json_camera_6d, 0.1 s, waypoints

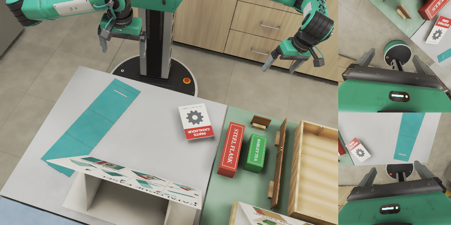R -141 -192 1001, -5 55 83, -99 -16 5, 110. L 392 -158 1152, -29 51 81, -94 2 -34, 110. Base. Camera 1053, 5 -56 -83
{"right": {"position": [-0.141, -0.192, 1.001], "rotation": [-0.159, 0.817, -0.555, -0.986, -0.160, 0.047], "gripper": 0.110}, "left": {"position": [0.392, -0.158, 1.152], "rotation": [0.195, 0.859, -0.474, -0.938, 0.023, -0.345], "gripper": 0.110}, "base": [0.000, 0.000, 0.000]}

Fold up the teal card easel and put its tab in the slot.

{"right": {"position": [-0.141, -0.192, 1.001], "rotation": [-0.159, 0.816, -0.555, -0.986, -0.159, 0.048], "gripper": 0.110}, "left": {"position": [0.308, -0.116, 1.172], "rotation": [0.356, 0.890, -0.283, -0.809, 0.143, -0.570], "gripper": 0.110}, "base": [0.000, 0.001, 0.001]}
